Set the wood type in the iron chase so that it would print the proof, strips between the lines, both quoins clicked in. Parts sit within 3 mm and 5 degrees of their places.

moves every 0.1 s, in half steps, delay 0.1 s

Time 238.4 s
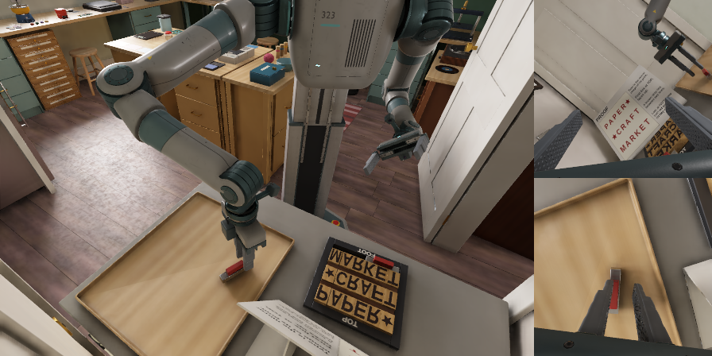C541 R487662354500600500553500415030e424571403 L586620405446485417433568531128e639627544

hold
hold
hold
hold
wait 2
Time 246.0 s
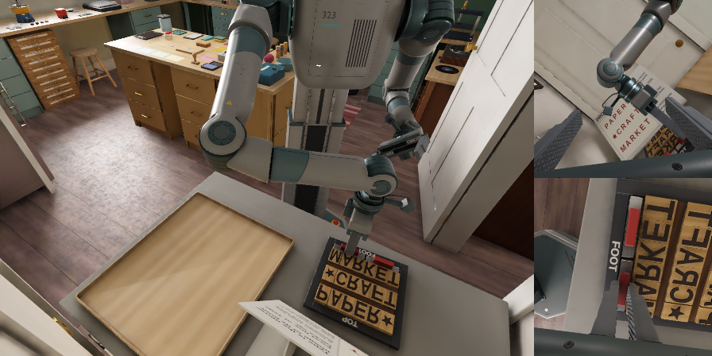C541 R561667369500600500457500410013e478592384 L586620405446485417433568531128e639627544

hold
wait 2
R499514502500500500500
R499508502
R499504502
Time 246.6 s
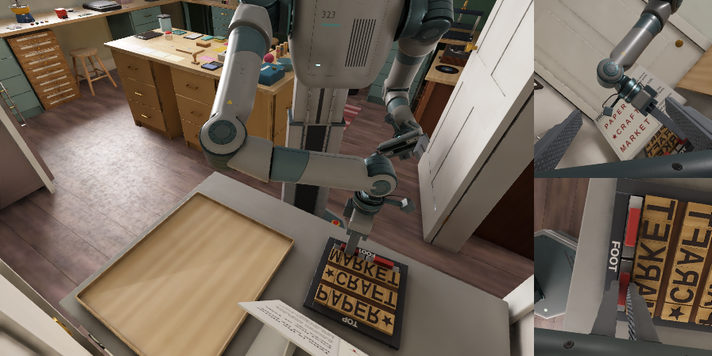C541 R561668369500600500457500410013e478592384 L586620405446485417433568531128e639628544

R499500502
R499496502
R499494502
hold
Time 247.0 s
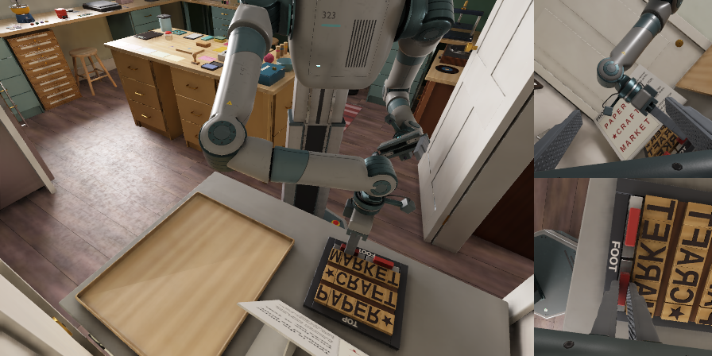C541 R561668369500600500457500410013e478592384 L586620404446485417433568531128e639628544

hold
R499494502500500500510
R499494502500500500505
hold
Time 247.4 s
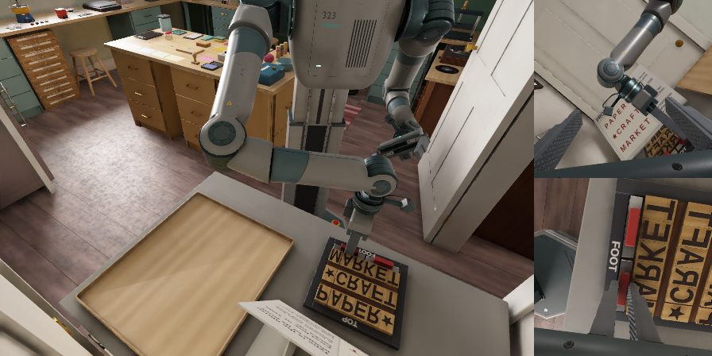C541 R561667369500600500457500410023e478592384 L586620404446485417433568531128e639627544

hold
hold
hold
hold
hold
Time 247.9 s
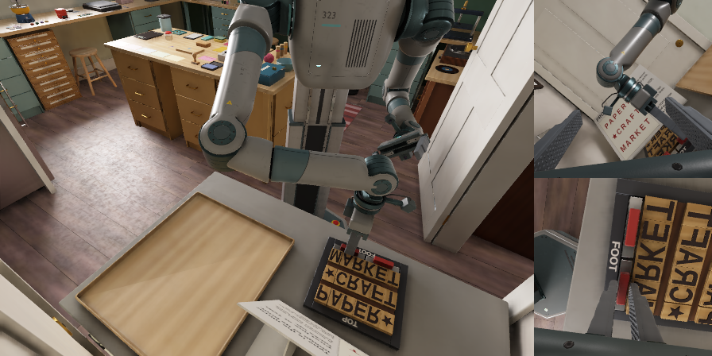C541 R561667369500600500457500410018e478591384 L586620404446485417433568531128e639627544

R499496502
R499484502
R499470502
R499454502
R498446501
